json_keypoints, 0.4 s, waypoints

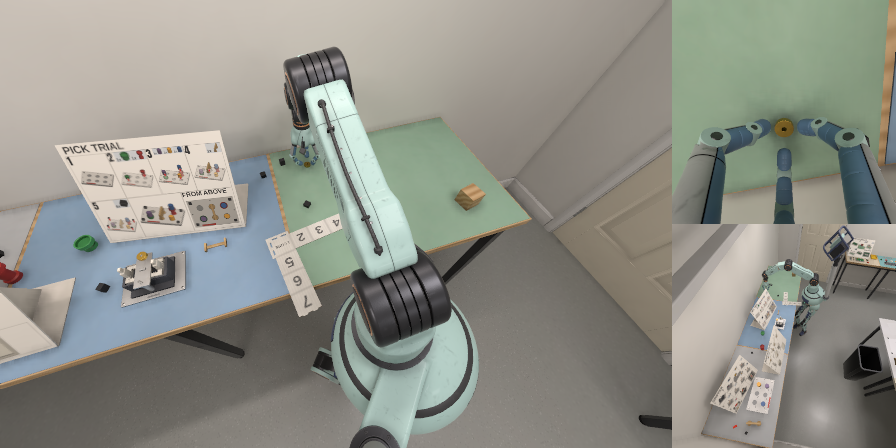R 433 -445 35, 0 1 -100, 100 0 0, 36, tips 0 -26 146, 22 13 146, -22 13 147. Base. Head -63 57. Camera 5 148 708, 25 -48 -84, -89 -46 0
{"arm": {"points": [433.4, -445.9, 155.2, 404.9, -445.0, 35.3, 460.7, -445.0, 35.1], "thumb": [0.0, -25.7, 146.4], "index": [22.5, 12.9, 146.4], "middle": [-22.4, 13.4, 146.6]}, "base": [0.0, 0.0, 0.000], "head": [-1.098, 1.000]}

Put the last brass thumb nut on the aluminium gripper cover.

{"arm": {"points": [433.5, -446.6, 134.8, 405.2, -445.8, 14.9, 461.2, -445.8, 14.8], "thumb": [0.0, -25.6, 146.4], "index": [22.6, 13.0, 146.3], "middle": [-22.4, 13.5, 146.5]}, "head": [-1.096, 1.000]}
